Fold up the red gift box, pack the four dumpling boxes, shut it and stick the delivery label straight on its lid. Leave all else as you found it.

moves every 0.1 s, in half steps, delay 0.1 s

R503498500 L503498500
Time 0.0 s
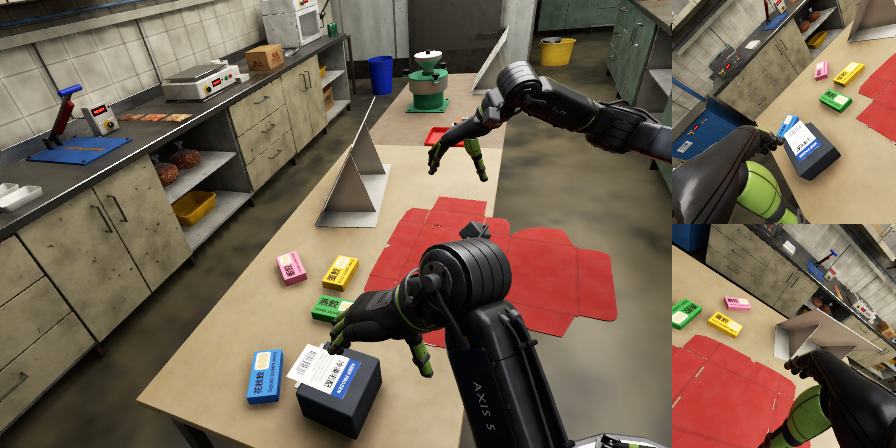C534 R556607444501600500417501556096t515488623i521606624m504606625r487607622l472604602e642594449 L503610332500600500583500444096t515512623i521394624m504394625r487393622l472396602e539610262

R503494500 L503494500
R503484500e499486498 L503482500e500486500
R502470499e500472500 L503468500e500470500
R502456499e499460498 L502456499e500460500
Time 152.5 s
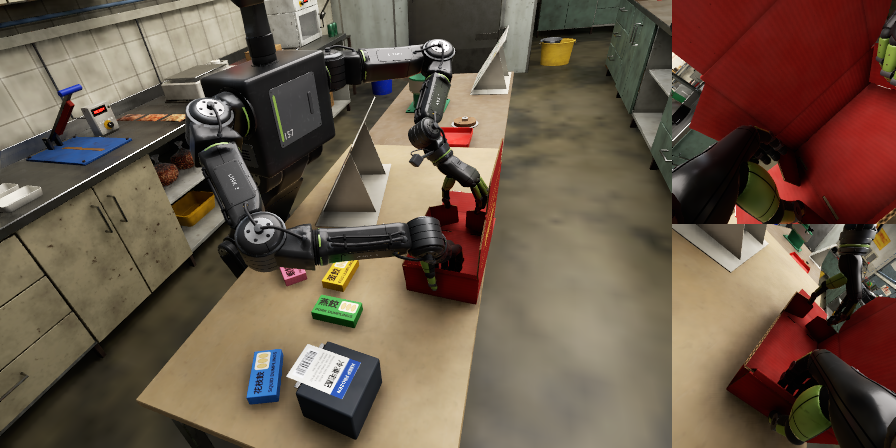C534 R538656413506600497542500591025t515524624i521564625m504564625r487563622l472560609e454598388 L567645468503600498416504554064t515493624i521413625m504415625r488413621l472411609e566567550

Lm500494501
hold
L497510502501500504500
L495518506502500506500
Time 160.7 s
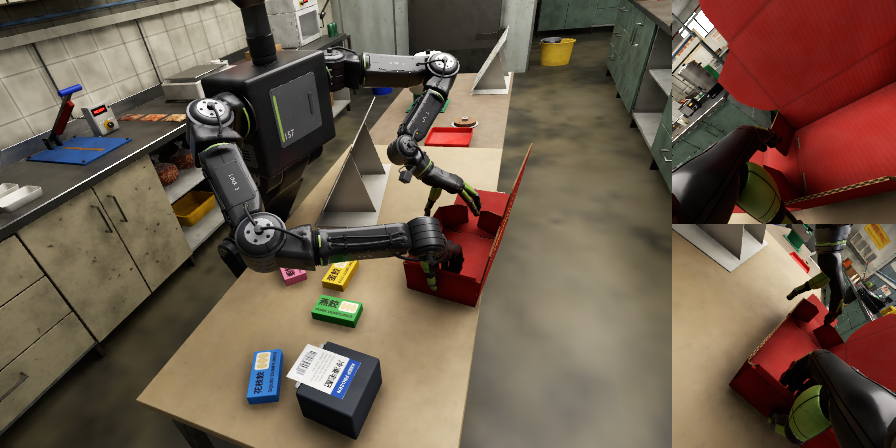C534 R538656413506600497543500590025t516523624i521564625m504563625r487562622l472560609e453598388 L560650469512599497405513529096t515518620i521389622m504389623r488388619l472390599e566574538

L498496501499500498500
hold
hold
hold
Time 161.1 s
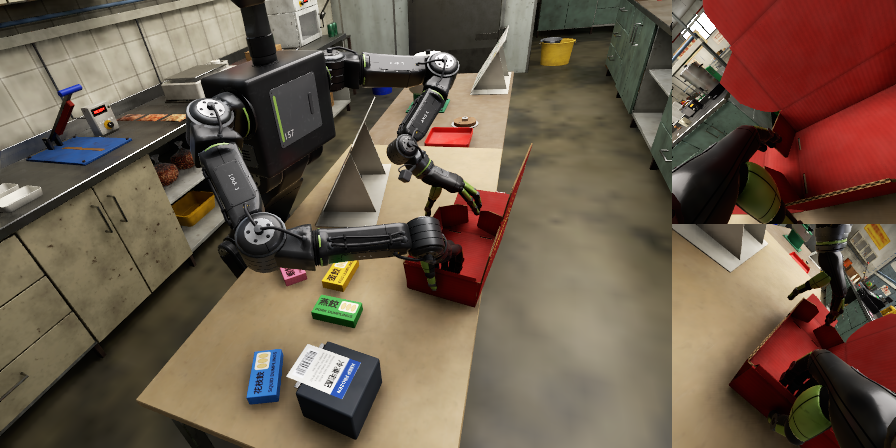C534 R538656413506600497543500590025t516523624i521564625m504563625r487562622l472560609e453598388 L561649469513599496405514529096t515517620i521389622m504388623r488388619l472390598e566574538

L498484501t500502499i500498498m500498499r500498499l500499499
Rt499509499i499495500r500499500 L498472501t500508496i500490493m500490493r500492494l500492493
Rt500516497i499492498m501497499r500498499 L496468501495502504500t499510494
Rt500520495i499490497m501496498r500497499 L492470503492504509500t500508496r500493495
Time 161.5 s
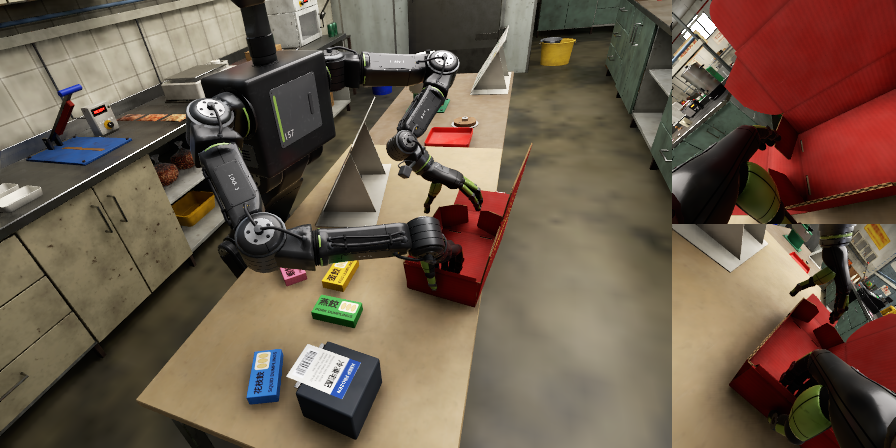C534 R538656413506600497543500590023t516525624i521564626m504563625r487562622l472560609e453598388 L560645469513599495405514529096t515522618i521384618m504383619r488383616l472386595e566573539

R492498503m501495498 L488474507485508517500t497503497
R485498504500498500500t501516495i500487496m500493498l500498500 L482478509480510523500t501501499
R478498504t501514496 L480478510477512525500t501500499e490486573
R474496505500496500500m500493498l500498500 L482480506477514525500e487486568
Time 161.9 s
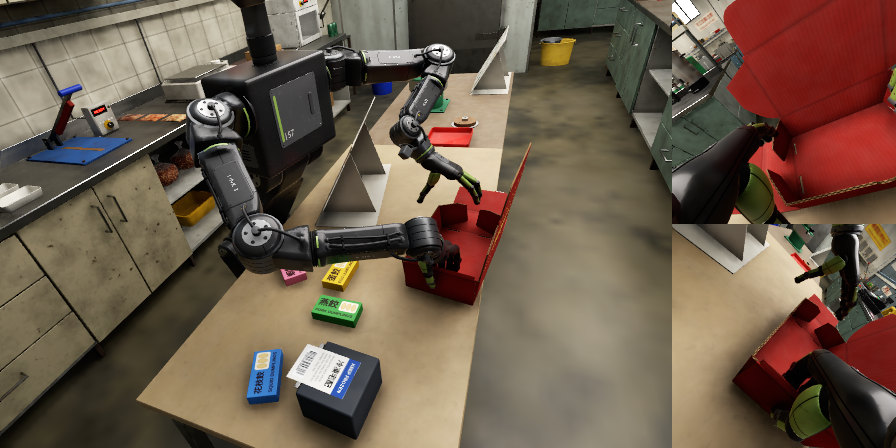C534 R536656414506600497542500591017t515530623i521563625m504561625r487559621l472559609e452598387 L557640470499598483406505534096t514527614i521380615m504379616r488379612l472383592e565570550

R471496505500496500500t501515496 L483484498477514525500e486490561
R471498505500496500500 L486490488477512525500
R475500504 L492498476477512525500
R481500502500498500500 L495502471478512524500
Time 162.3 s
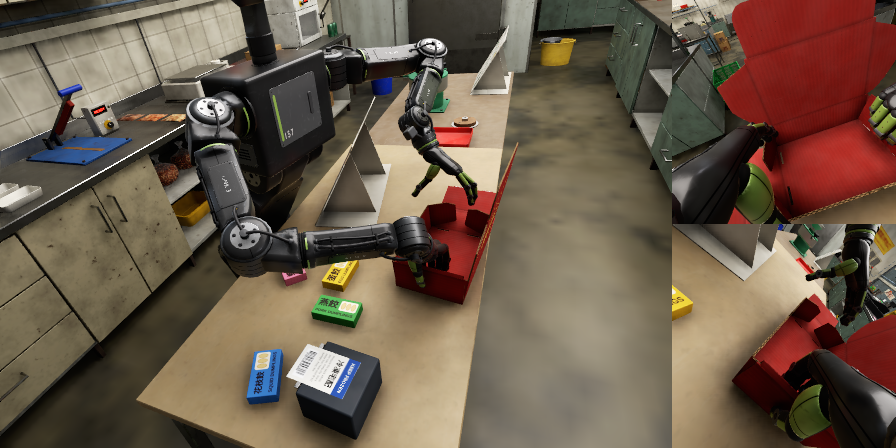C534 R530656415506600497540500592017t515530623i521562625m504560625r487559621l472558609e447598385 L553638467478592467410494543096t515527614i521379615m504379616r488379612l472383592e563568563

L497500480487506515500
R496496501 L498498494495502506500
hold
hold
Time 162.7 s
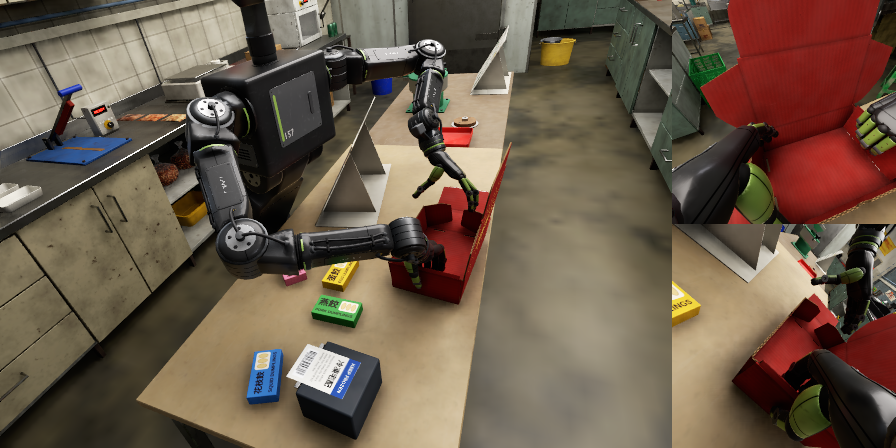C534 R528656415506600497539500592016t515530623i521562625m504560625r487559621l472558609e445598385 L553638464468586461413489548096t515527614i521379615m504379616r488379612l472383592e562569565

hold
hold
Rt500510497i500491497m500495498 L505518504
R498498501t499507498i500493498m500496498 L510536507
Rt499505499i500494499m500497499r500501501 L506526505499502498500
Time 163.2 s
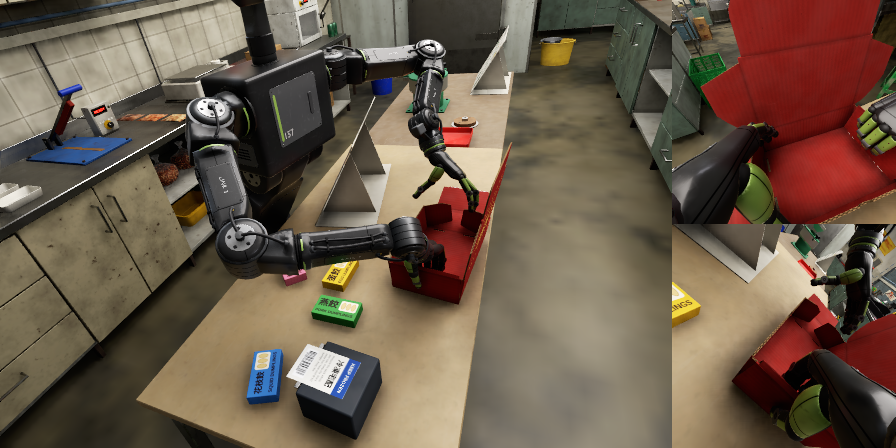C534 R528656415506600497539500592016t515530623i521562625m504560625r487559621l472558609e445598384 L553638464468586461413489548096t515527614i521379615m504379616r488379612l472383592e562570565

Rt499504500 L502506503
Rt499503500i500495499 L498498501500500500500
Ri500496498m500498499r500499500
Rt500504499i500497499
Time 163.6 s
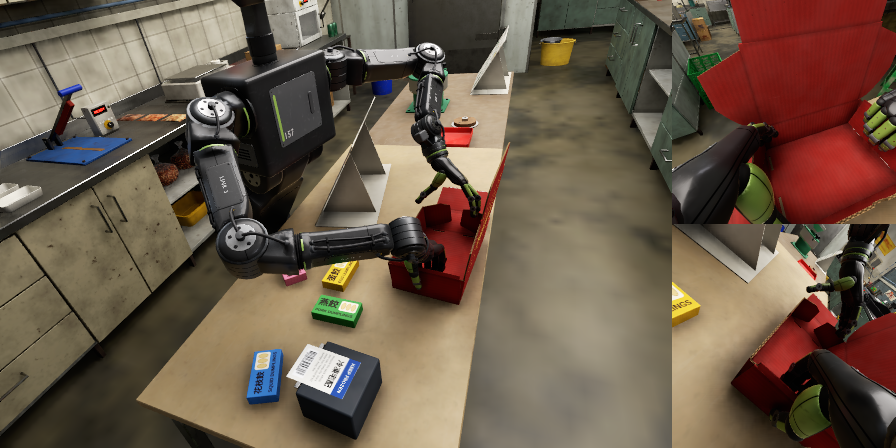C534 R529656415506600497539500592019t515527624i521562626m504560625r487560622l472558609e445598385 L555643465468586461413490549096t515527614i521379615m504379616r488379612l472383592e561572566

Rt500504499m500499500
Rt500503499 L497506500
L497514500
Rt500504499 L496518498
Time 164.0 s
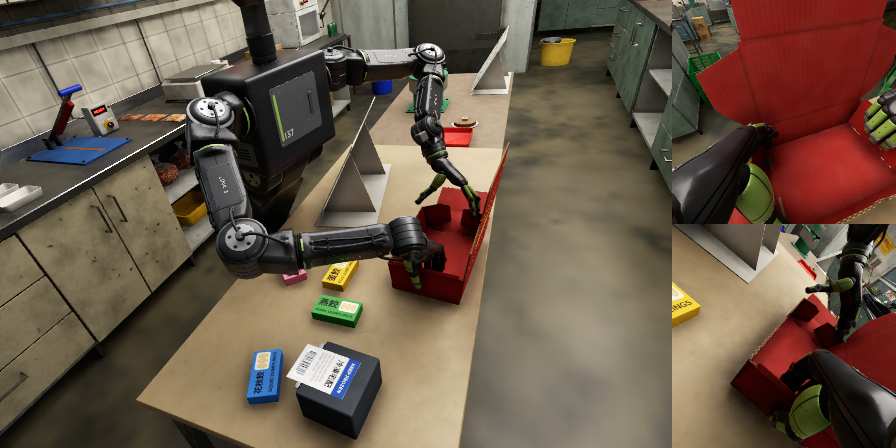C534 R528656415506600497539500592020t515526624i521562626m504560625r487559621l472558609e445598385 L554644465468586461413489548096t515527614i521379615m504379616r488379612l472383592e561572565

L494516499
L489514498499500498500l500501502
L486512495499500498500
L484510495499500498500r497499500l501502502e503508488
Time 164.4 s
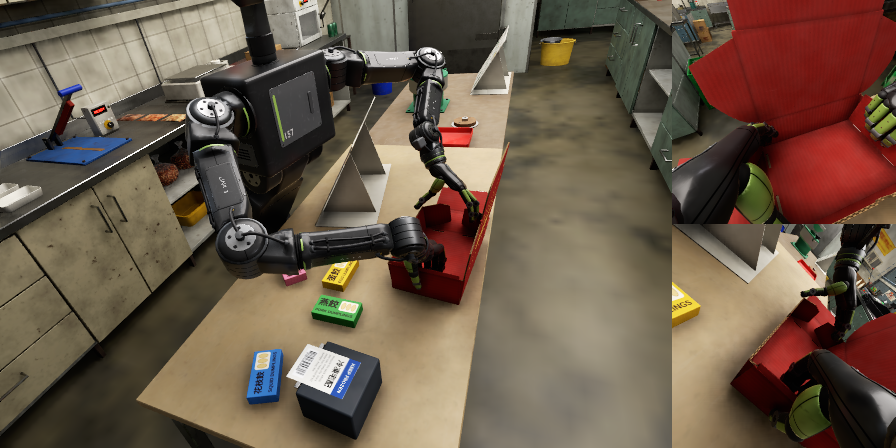C534 R528656415506600497539500592020t515526624i521562626m504560625r487559621l472558609e445598385 L554647464469586460413491549096t515527614i521379615m504379616r490379612l471381590e561575565

L484508495499500498500r496499500
L483512498499500498500
L483512498496498498500r495501501
L483514498495498496500
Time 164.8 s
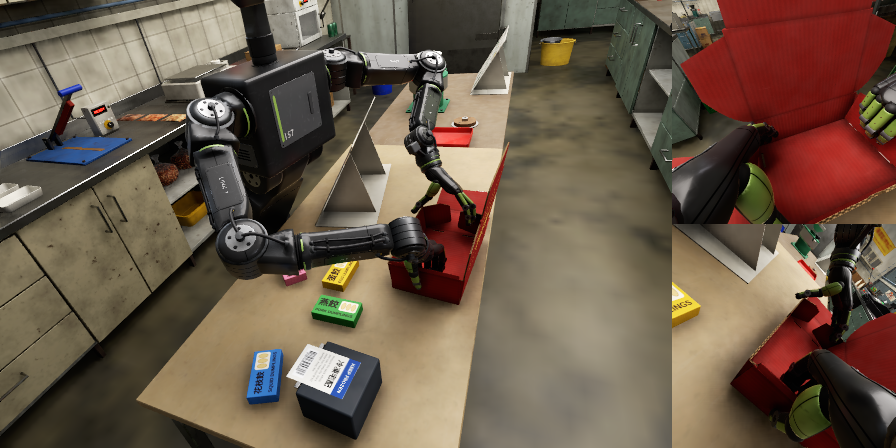C534 R528656415506600497539500592020t515526624i521562626m504560625r487559621l472558609e445598384 L551649463472587459413495549096t515527614i521379615m504379616r490377611l471382592e562577563

L483514498496500495500r495502501l502500500
hold
L494506499500500503500r495501500
Ll503499499
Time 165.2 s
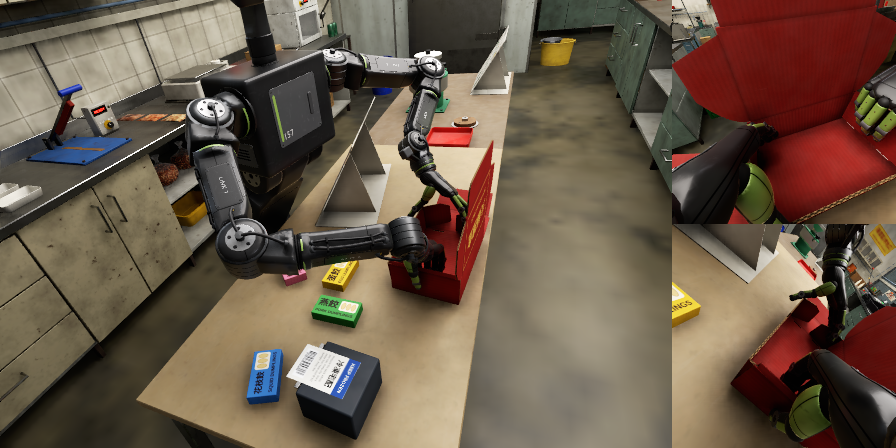C534 R528656415506600497539500592020t515526624i521562626m504560625r487559621l472558609e445598385 L549651462476587457413500549096t515527614i521379615m504379616r488378612l470382591e561581562

hold
Lr495501501
L498504501500500503500
L497508500497500500500l504501500
L497514500496500495500
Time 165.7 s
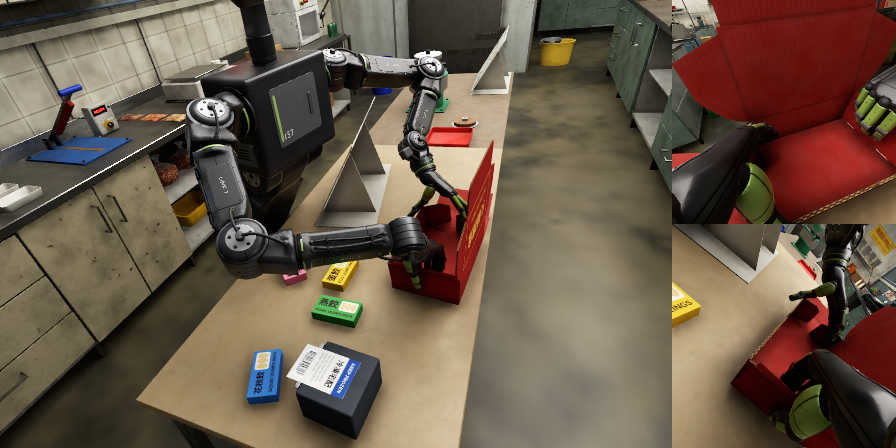C534 R528656415506600497539500592020t515526624i521562626m504560625r487559621l472558609e445598385 L549651462476587457413500549096t515527614i521379615m504379616r488378612l470381590e561581562

L497516500495500494500l504502501
L498518501495500494500r495502501l504502501
L498516501496500498500l505503503
Lt497500500
